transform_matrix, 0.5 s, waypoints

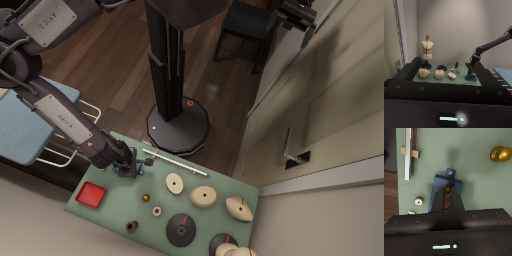R 260 -456 63, 0 0 -100, 77 -64 0, 14. L 326 150 483, 40 -91 -7, -91 -41 10, 110. Base. Camera 500 -417 886, -26 31 -92, 63 77 8
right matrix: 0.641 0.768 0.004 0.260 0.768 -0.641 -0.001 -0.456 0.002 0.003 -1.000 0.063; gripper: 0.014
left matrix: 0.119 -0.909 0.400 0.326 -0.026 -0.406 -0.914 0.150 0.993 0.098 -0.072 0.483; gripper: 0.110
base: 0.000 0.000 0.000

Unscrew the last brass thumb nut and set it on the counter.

right matrix: 0.852 0.524 0.001 0.260 0.524 -0.852 0.000 -0.456 0.001 0.001 -1.000 0.062; gripper: 0.029
left matrix: 0.118 -0.909 0.400 0.326 -0.025 -0.406 -0.914 0.149 0.993 0.097 -0.071 0.483
